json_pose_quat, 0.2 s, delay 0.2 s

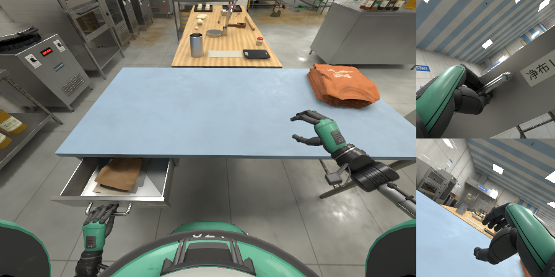R 440 -312 964, 72 32 -62, 59 18 78, 49, tips 15 15 124, 21 79 126, 4 79 126, -12 80 122, -28 82 109. L 231 375 718, 90 -2 -43, -43 -1 -90, 0, tips 15 -47 121, 21 -50 125, 5 -45 122, -12 -43 120, -27 -61 109. Base. Head 0 48. Camera 111 0 1333, 61 0 -79, 0 -100 0
{"right": {"position": [0.440, -0.312, 0.964], "rotation": [0.223, 0.516, 0.737, 0.376], "gripper": 0.049, "thumb": [0.015, 0.015, 0.124], "index": [0.021, 0.079, 0.126], "middle": [0.004, 0.079, 0.126], "ring": [-0.012, 0.080, 0.122], "little": [-0.028, 0.082, 0.109]}, "left": {"position": [0.231, 0.375, 0.718], "rotation": [0.372, -0.596, 0.599, -0.385], "gripper": 0.000, "thumb": [0.015, -0.047, 0.121], "index": [0.021, -0.050, 0.125], "middle": [0.005, -0.045, 0.122], "ring": [-0.012, -0.043, 0.120], "little": [-0.027, -0.061, 0.109]}, "base": [0.000, 0.000, 0.000], "head": [0.000, 0.838]}

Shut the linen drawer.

{"right": {"position": [0.441, -0.312, 0.964], "rotation": [0.222, 0.516, 0.737, 0.376], "index": [0.021, 0.078, 0.126], "middle": [0.004, 0.080, 0.126], "ring": [-0.012, 0.079, 0.122], "little": [-0.027, 0.081, 0.109]}, "left": {"position": [0.271, 0.377, 0.720], "rotation": [0.375, -0.597, 0.595, -0.385], "thumb": [0.018, -0.068, 0.110], "index": [0.020, -0.036, 0.118], "middle": [0.005, -0.042, 0.121], "little": [-0.027, -0.061, 0.108]}}
